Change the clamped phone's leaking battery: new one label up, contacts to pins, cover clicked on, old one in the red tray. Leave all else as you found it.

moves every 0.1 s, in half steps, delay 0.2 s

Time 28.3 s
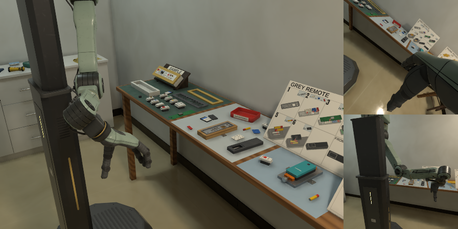C523 R458644472500600500583500555115t519487648i527625649m505626650r484626645e420594535

hold
Rm500498500
Ri497500500m500477498r500488501
Ri495500500m501448482r500451492
Ri493500499m502437455r502430465
Rm502455450r503442438
Rm502481466r503474446
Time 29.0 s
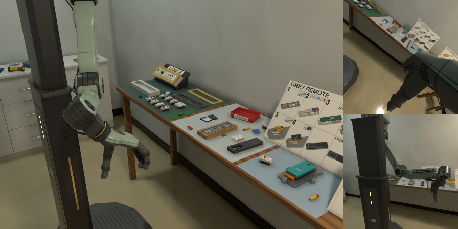C523 R458644472500600500583500555105t519487648i524625649m505597645r484605646e420594535

Rm501496487
Rm500499493r500500492
Ri500501500m500500494
R513500505t500503501i500497500
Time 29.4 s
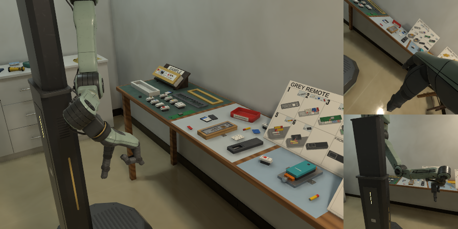C523 R458644472500600500583500555081t520487647i520621650m508553596r486548584e420594535

R531498514t500507501i500493500
R554498522t500510501i500491500
R570498528t500511500i500491500
R587498537t500510500i500490500
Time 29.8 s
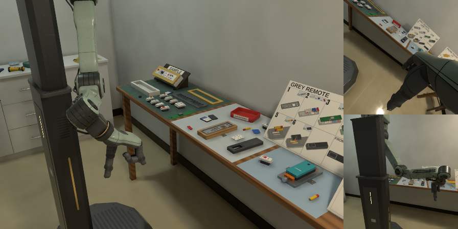C523 R461644473500600500583500555075t520490648i520617650m508553590r486548580e422595535

R599496543t500510500i500490498
R602496557t500510500i500490492
R600496569t500510495i500496496
R585494587t500507494i499499499
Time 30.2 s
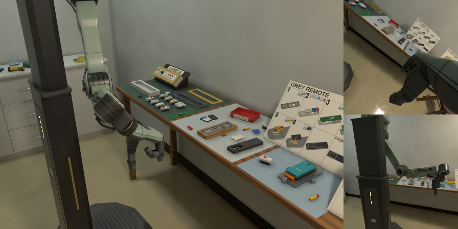C523 R479643480499600500583500556055t520504649i520603650m508553590r486548580e429596539

R566494604t500513500i501486497m500500498r500501498
R549494614t500496504i500498497m500499500r500500499
R539494619t500496501i500502497m500500501
R532494621t500498493m500500501r500500501
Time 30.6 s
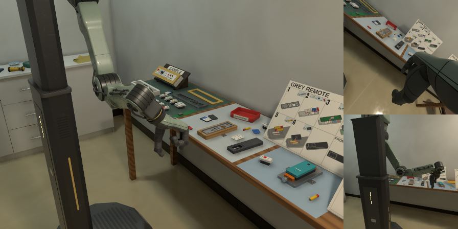C523 R498642498499600500583501555038t520516645i520594645m508553589r486548580e435601551

R525494621t501518498i502486497m500500498r500500499
R520494623t500498501i500501500m501500500r500500501
R515496625t499497497m500500501
R511496624t497493495m500500501r500500501
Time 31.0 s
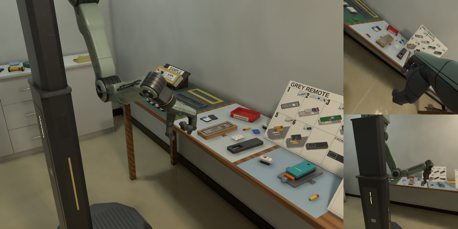C523 R507641524500600499583501555034t520519644i520592641m508552589r486548579e432608567

R510494623t499499495
R510494623
R510494623
R510496623
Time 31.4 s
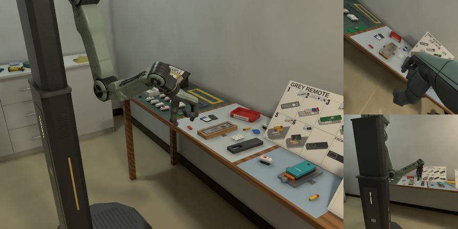C523 R510639552500600499583501555039t518516641i520597642m508552590r486548580e426613582

R509496625
R509494625
R511494624
R512494622
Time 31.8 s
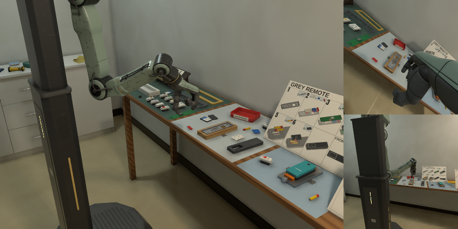C523 R513638579499600499583501555039t519516640i520597642m508552590r486548580e418614591

R510496621
R509494619
R510494617
R511494619
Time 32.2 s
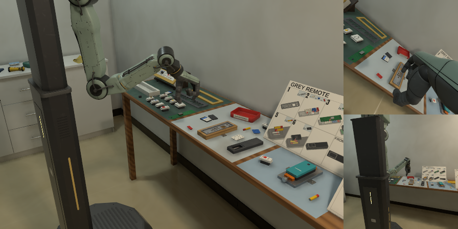C523 R515637606500600499583501555039t519516640i520597642m508552590r486548580e415615594

R512496622
R513496625
R513494626
R513494626
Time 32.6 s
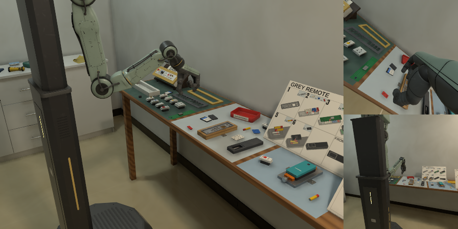C523 R517636632500600499583501555039t519516640i520597642m508552590r486548580e419614597

R511494624
R511494624
R513494625
R513494626
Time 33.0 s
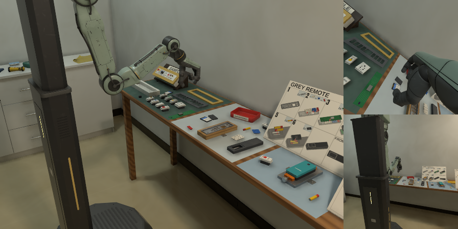C523 R520634660500600499583501555039t519516640i520597642m508552590r486548580e428613604

R513494626
R512492622
R512492617
R511494609
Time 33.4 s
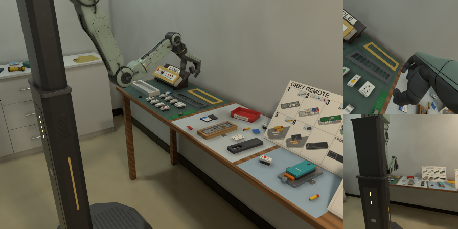C523 R523633687500600499583501555039t519516640i520597642m508552590r486548580e438608617

R510494593
R509496574
R509496557
R507498539
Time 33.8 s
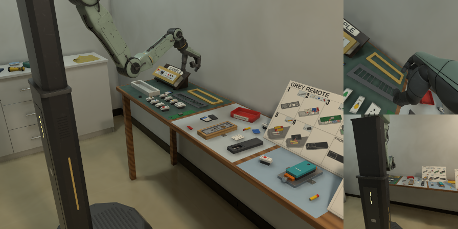C523 R525632711500600499583501555039t519516640i520597642m508552590r486548580e446601632

R504498517
hold
hold
hold
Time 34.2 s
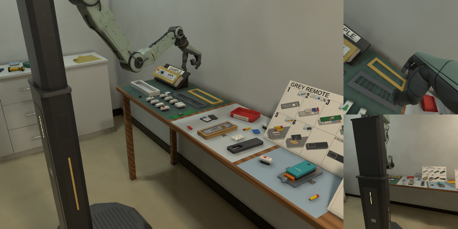C523 R526631720500600500583500555039t519516640i520597642m508552590r486548580e448597638

R500500500
hold
B500500497
B500500492
B500500485
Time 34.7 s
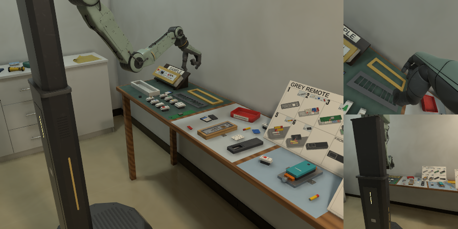C523 R526631720500600500583500555039t519516640i520597642m508552590r486548580e448597637

B500500479
R503500499 B500500473
B500500468
R501500498 B500500463
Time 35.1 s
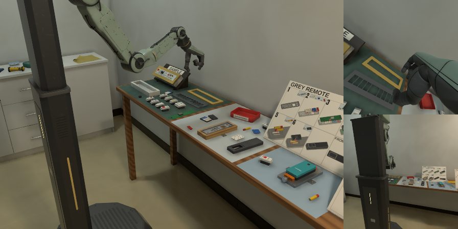C523 R531631714500600500585500552039t519516640i520597642m508552590r486548580e450597635

B500500458
R501500498 B500500452
B500500448
B500500444
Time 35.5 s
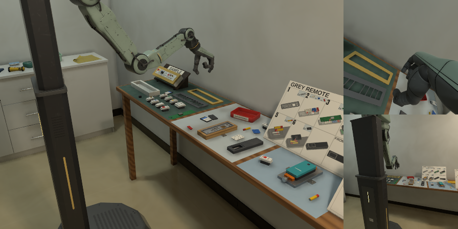C523 R545631698500600500591500542039t519516640i520597642m508552590r486548580e456597628

B500500441
B500500438
R501500498 B500500436
B500500434
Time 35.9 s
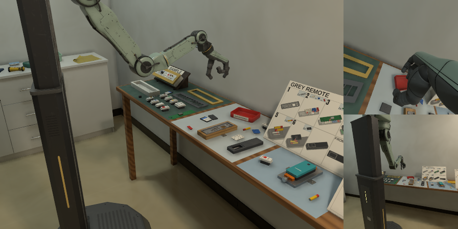C523 R563631671500600500596500526039t519516640i520597642m508552590r486548580e463597617

B500500432
B500500431
B500500431
B500500431
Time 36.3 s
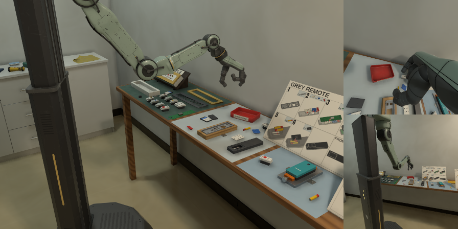C523 R575631639500600500600500509039t519516640i520597642m508552590r486548580e468597602

B500500432
B500500434
B500500436
B500500438
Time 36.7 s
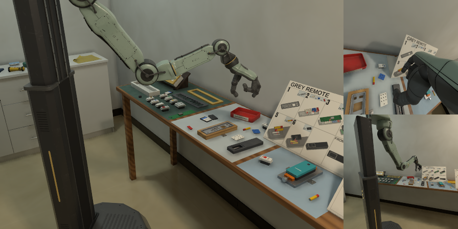C523 R583631595500600500599500485039t519516640i520597642m508552590r486548580e470597586

B500500441
B500500445
B500500449
R499498502 B500500453
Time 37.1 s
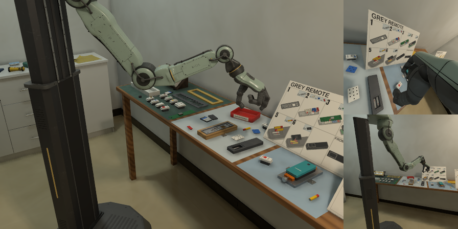C523 R582631559500600500594500467039t519516640i520597642m508552590r486548580e469597572

B500500458
R499500502 B500500463
B500500468
B500500474
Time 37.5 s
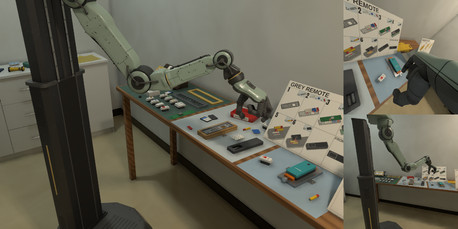C523 R576631532500600500589500453039t519516640i520597642m508552590r486548580e467597561

R501500503 B500500479
B500500486
R501500503 B500500492
B502500497
